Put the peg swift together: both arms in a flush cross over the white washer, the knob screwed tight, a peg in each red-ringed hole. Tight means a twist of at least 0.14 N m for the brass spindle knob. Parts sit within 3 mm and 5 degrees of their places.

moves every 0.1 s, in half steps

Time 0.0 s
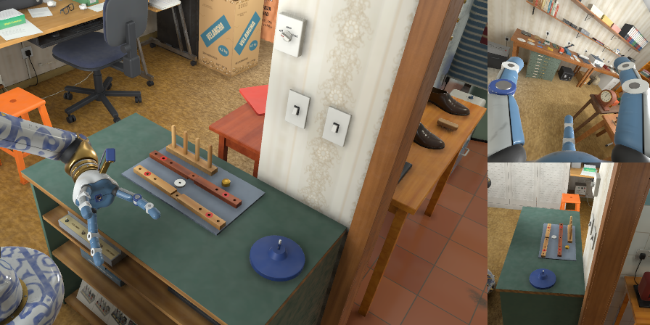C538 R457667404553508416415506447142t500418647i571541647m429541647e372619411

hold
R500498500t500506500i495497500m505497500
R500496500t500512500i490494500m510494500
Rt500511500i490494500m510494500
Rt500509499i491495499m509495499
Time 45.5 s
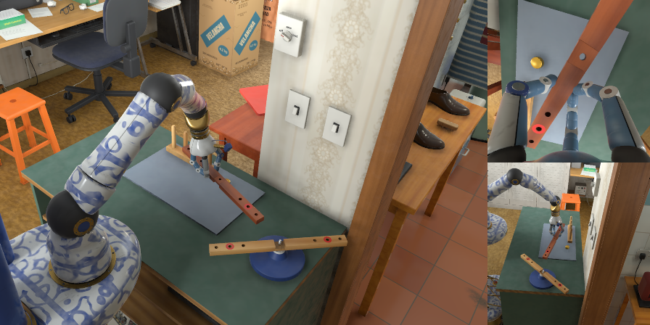C538 R497749548520598498421515440020t500472646i506512641m493512641e468640486

R573486417497522500500
R571486418497524500500
R573484417500524500500
R573484417500522500500i490487490m509487492
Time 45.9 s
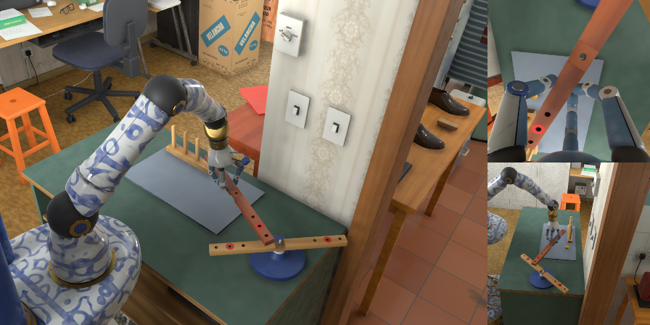C538 R510746533520598494413515452020t500471646i506511641m493511641e472636476

R571486418497522500500
R573490420497522500500
R574494418499522499500
R570500420499522499500
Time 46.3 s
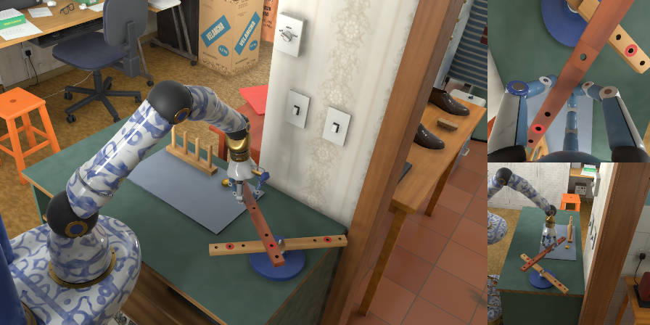C538 R528744513518598490406514468020t500472646i506512641m493512641e476635467

R564506428499520499500
R557514438500518500500
R548522446500516500500
R535528458499512499500
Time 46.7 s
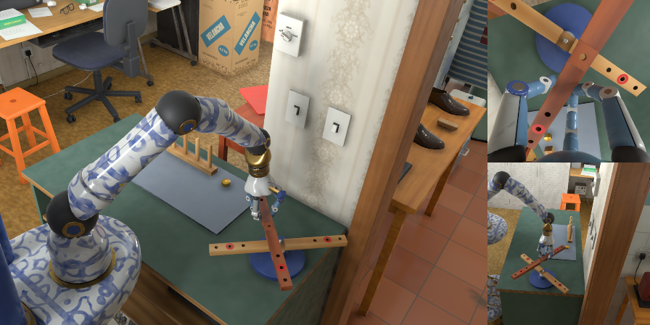C538 R539747500516598488403514481020t500472646i506512641m493512641e481638462

R522530474
R510528488
R504520496
R501512499
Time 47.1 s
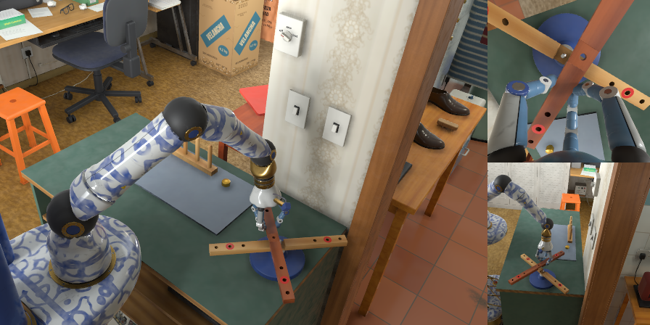C538 R543752496517598487402514484020t500472646i506512641m493512641e484641462

hold
hold
hold
hold
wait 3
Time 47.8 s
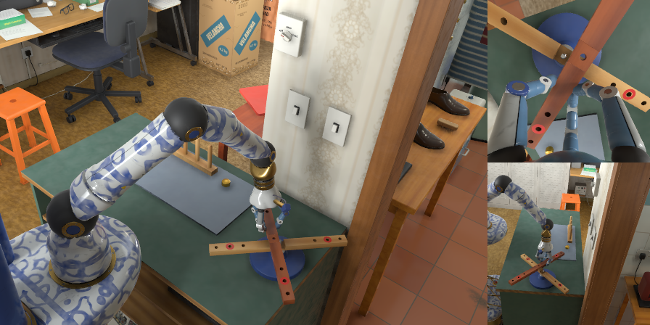C538 R543753496517598487402515484020t500472646i506512641m493512641e484641462

R506500506500500503500
R514502512498500507500
R522506518498498510500
R524508519498498510500
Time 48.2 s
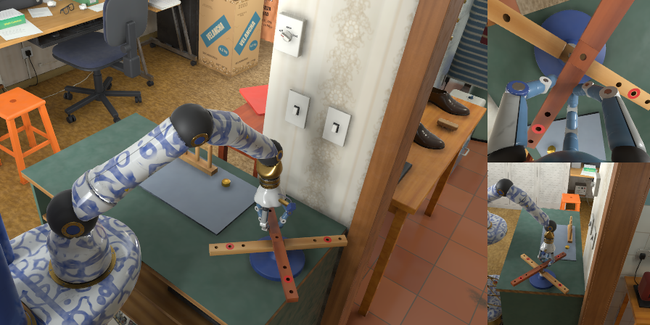C538 R546754498512598487402509483020t500472646i506512641m493512641e487645463

R519508517498498507500
R514508512498498504500
R508508506
R501506501
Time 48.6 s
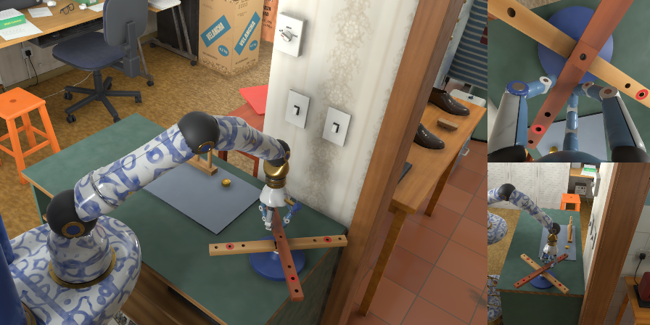C538 R548756500509599486402506482020t500472646i506512641m493512641e491650464

R500506500500500500500
R500506500
R500506500
R500506500
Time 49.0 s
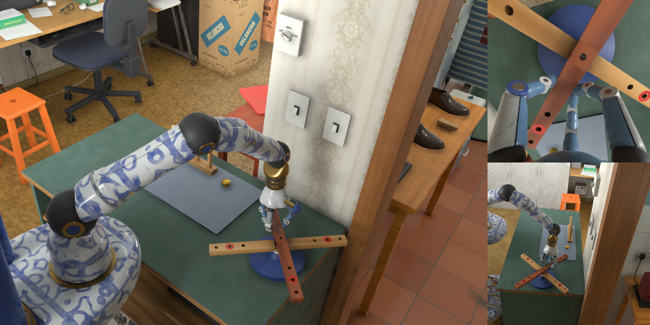C538 R548758501509599486402506482020t500472646i506512641m493512641e491651465

R499506499
R500506500
R500504500
hold
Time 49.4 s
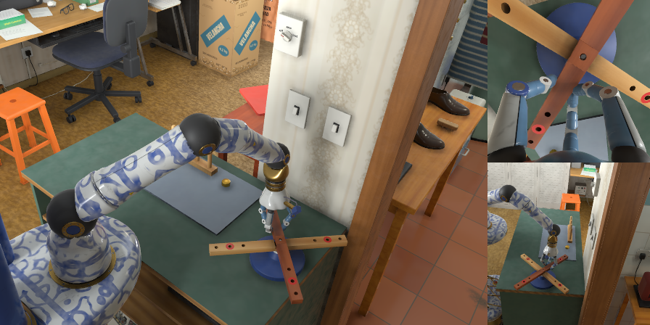C538 R548759501508599486402506482020t500472646i506512641m493512641e492652465

hold
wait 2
R499500499
R499502499
R500504500500500497500
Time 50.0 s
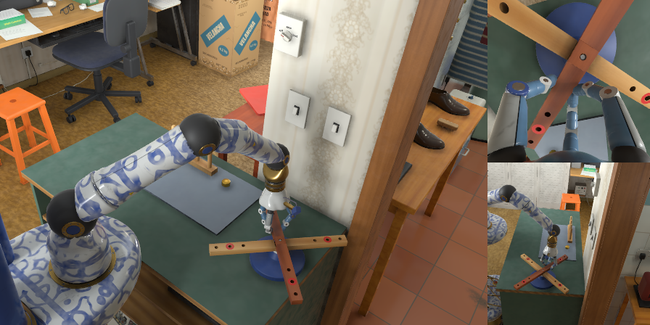C538 R548759500509599486402506482020t500472646i506512641m493512641e492652465

R500506500
R501504501
R503504500
hold
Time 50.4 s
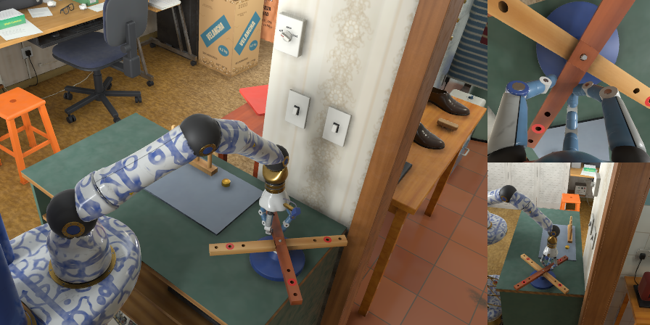C538 R549761501510599486402507482020t500472646i506512641m493512641e492653465

R499500501
R497500500
R496500498
R497500497
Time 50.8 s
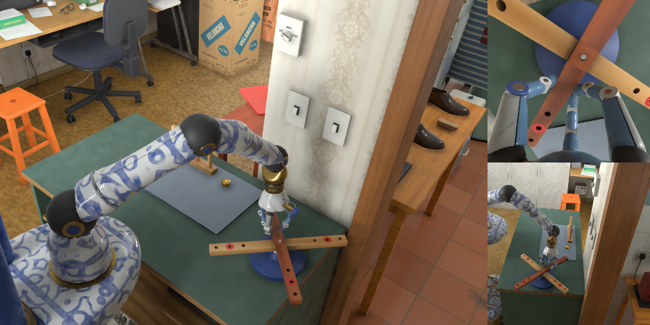C538 R548761500510599486402507482020t500472646i506512641m493512641e492652465

R500498497
R501500499
R501504501
R501508501
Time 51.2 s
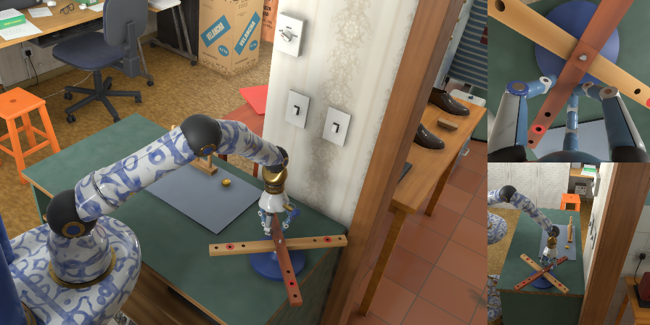C538 R548762500510599486402507482020t500472646i506512641m493512641e492653465

R501508501
R500506500
hold
hold
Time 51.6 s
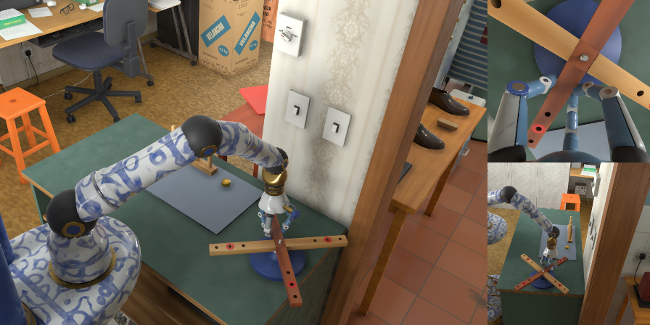C538 R548763500510599486402507482020t500472646i506512641m493512641e492654466

hold
R500500500t500522491i491491493m508491494
Rt500513496i501497500m499497500
Rt500502500i514504505m487504505
Rt500497501i518506506m482506506
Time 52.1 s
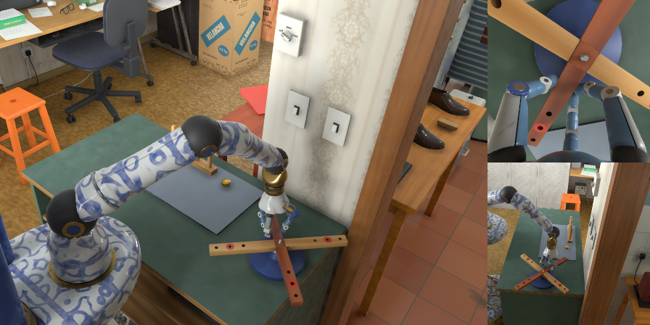C538 R548763500510599486402507482024t500472647i508514642m492514642e492654466

Rt500497500i520506505m480506506
Rt500497500i517501503m484503503
Ri507498501m493498501
Rt500500499m499497500
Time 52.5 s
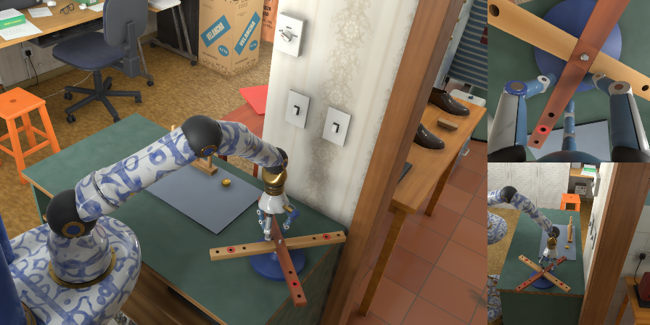C538 R548763501510599486402507482049t500469647i528517647m471518647e492654466

Rt500501500i500498500
Ri500498499m503497499
hold
R500500500501500501500
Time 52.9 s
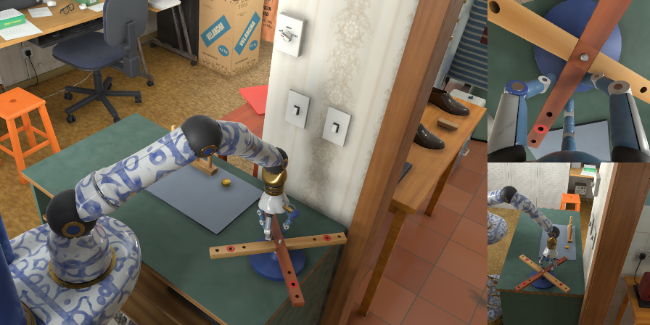C538 R548763501510599486402507482045t500470647i526515646m473515647e492654466

hold
hold
R500486500t500499500
R500470500i501500501
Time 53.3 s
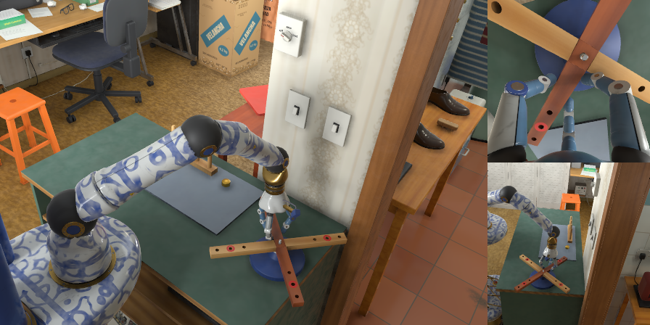C538 R548762501509599486402507482045t500469647i527515646m474515646e492653465

R496446507503502497500i500501501
R487432521507504496500m499500500
R469442549517506492500m499501500
R454464574527508488500
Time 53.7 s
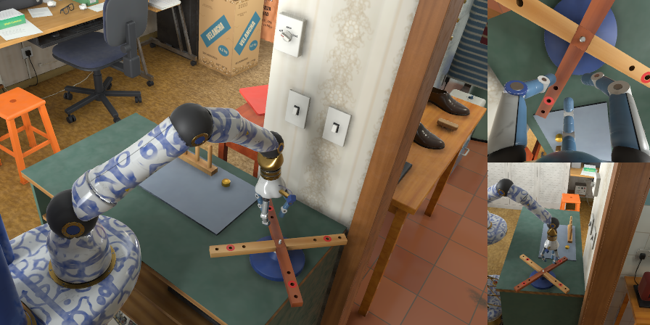C538 R546750506512599492402511485046t500469647i527515647m474515646e487645464

R450484587531508487500
R448494588533508485500
R447502589533510488500
R446506591530510491500
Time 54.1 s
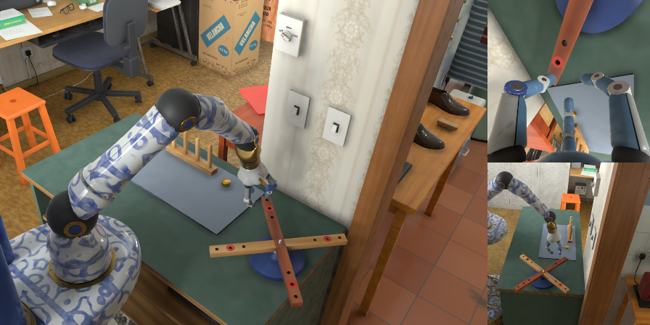C538 R535748525523596514403523495046t500469647i527515647m473516646e480638467

R445510593516510502500
R447510598501510513500
R448514599490510521500
R450516598482510522500
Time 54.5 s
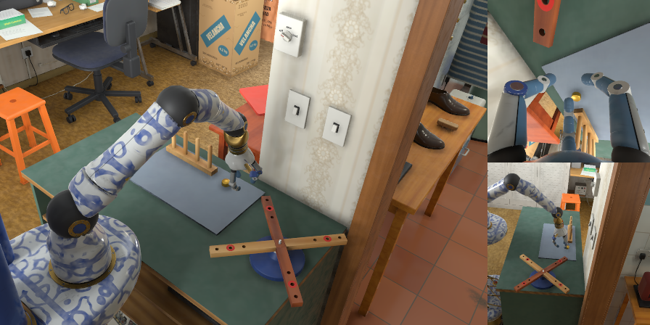C538 R522751547515598514401515504046t500469647i527515647m473516646e478643478

R451520594481510524500
R456524584484510521500
R463526568487508515500
R470528556491506511500
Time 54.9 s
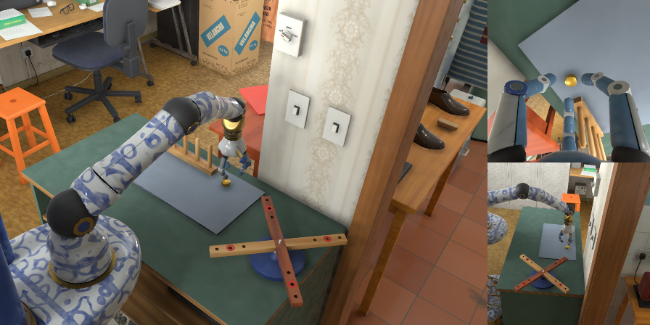C538 R513756563503600501400503510046t500469647i527515647m473516646e478660494

R478530540496504507500
R487530527498504504500
R493524513
R497516506
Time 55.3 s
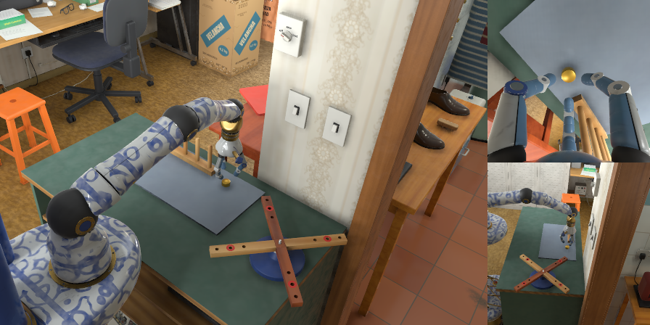C538 R510762568500600500401500512046t500469647i527515647m473516646e477670501

hold
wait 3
R500500500
hold
hold
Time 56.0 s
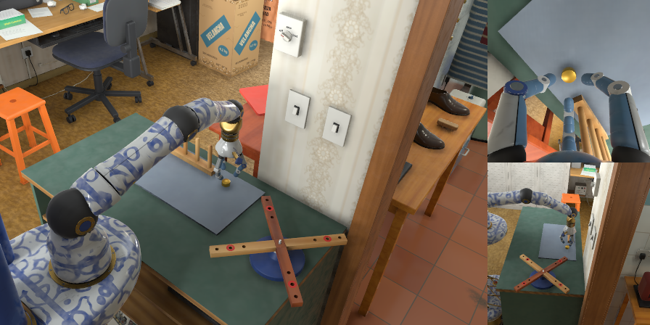C538 R511762569500600500401500512046t500469647i527515647m473516646e477670501

R501512499
R501526499
R501538499
R501542499
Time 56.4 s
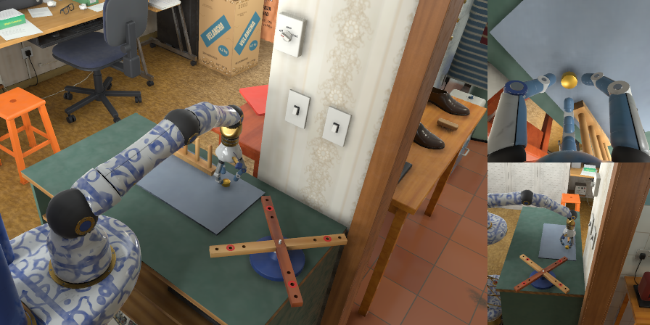C538 R511768568500600500401500512046t500469647i527515647m473516646e477673501

R500534500
R500522500
hold
hold
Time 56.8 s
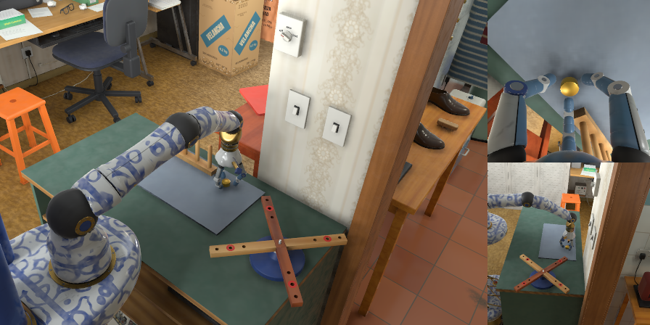C538 R511772568500600500401500512046t500469647i527515647m473516646e477676502

R500500500
hold
Rt500503500i497498500m502499500
Rt500509500i492495500m507496500
Rt500513500i489494500m510494501
Rt500506499i495497499m510494500
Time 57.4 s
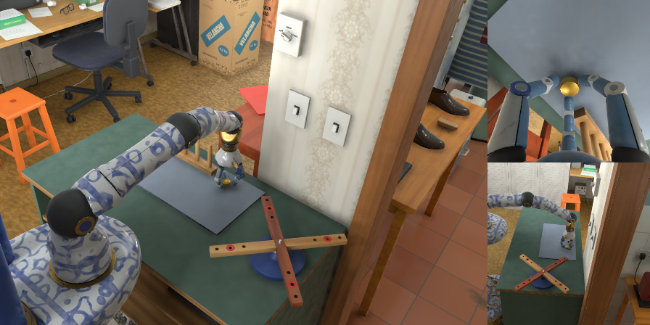C538 R511773568500600500401500512033t500476647i521512647m478513647e477676502

Rt500506500i495497500m505497500
Rt500504499i494497498m504498498
Rt500509497i488494495m510495495
Rt500511495i485492492m513493493
Rt500509495i487493493m511493494
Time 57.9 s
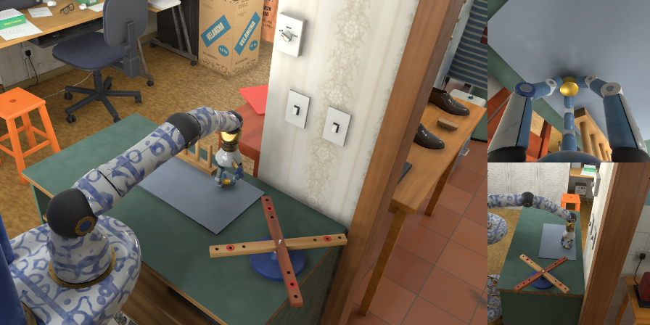C538 R511773568500600500401500512026t500480647i519511647m481511647e477676502

Rt500508496i488493494
Rt500509496i487492494m512493494
Rt500510495i486492493m513493493
Rt500511495m514493493
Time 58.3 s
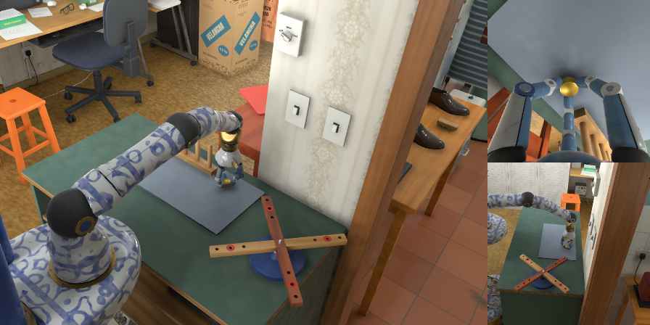C538 R511773568500600500401500512026t500480646i518510647m481511647e477676502

R500496500i485491492
R501486499m514492493
R503472494501500499500t500511495m515492493
R512452475507504493500t500512495i484491492
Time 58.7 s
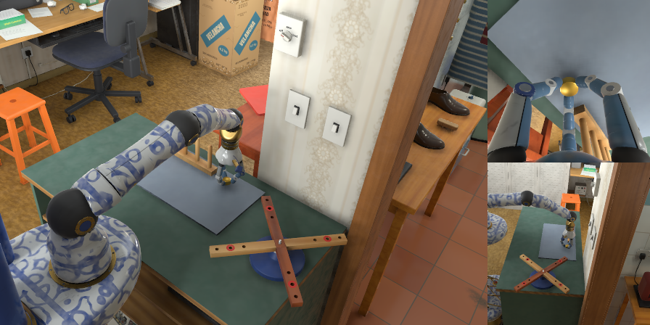C538 R511769568501600501401501512025t500480646i518510647m481511646e478674501

R525438451513506488500m515491492
R537438426517508483500t500513494i482490490m517490491
R545448411522508479500t500514494i481489490
R549456401522508479500
